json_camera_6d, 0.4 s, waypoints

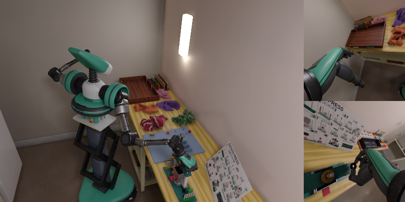R 219 418 1250, -5 85 52, 90 26 -35, 9, tips 18 30 106, 18 63 108, 6 44 65, -10 42 58, -22 41 53. L -500 -287 1970, -4 86 52, -50 43 -75, 96, tips 15 12 123, 21 -106 124, 4 -106 125, -13 -107 122, -28 -104 102. Base. Camera 2044, 4 -85 -52
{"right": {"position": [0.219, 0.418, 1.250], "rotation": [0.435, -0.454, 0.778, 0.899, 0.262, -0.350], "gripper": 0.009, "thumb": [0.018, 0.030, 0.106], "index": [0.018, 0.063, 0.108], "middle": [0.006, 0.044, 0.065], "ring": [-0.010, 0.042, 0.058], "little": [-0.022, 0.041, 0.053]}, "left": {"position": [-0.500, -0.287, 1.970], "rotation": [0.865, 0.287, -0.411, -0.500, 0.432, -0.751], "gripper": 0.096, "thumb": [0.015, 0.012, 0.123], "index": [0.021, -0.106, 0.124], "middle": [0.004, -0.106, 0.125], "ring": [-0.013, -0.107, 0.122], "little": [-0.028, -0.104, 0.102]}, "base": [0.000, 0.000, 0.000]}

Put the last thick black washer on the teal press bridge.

{"right": {"position": [0.218, 0.422, 1.253], "rotation": [0.436, -0.451, 0.778, 0.899, 0.261, -0.353], "gripper": 0.000, "thumb": [0.018, 0.032, 0.105], "index": [0.019, 0.058, 0.106], "middle": [0.006, 0.044, 0.065], "ring": [-0.010, 0.043, 0.057], "little": [-0.022, 0.041, 0.052]}, "left": {"position": [-0.500, -0.287, 1.971], "rotation": [0.865, 0.287, -0.411, -0.500, 0.431, -0.751], "gripper": 0.096, "thumb": [0.015, 0.012, 0.123], "index": [0.021, -0.106, 0.124], "middle": [0.004, -0.106, 0.125], "ring": [-0.013, -0.107, 0.122], "little": [-0.028, -0.104, 0.102]}, "base": [0.000, 0.000, 0.000]}
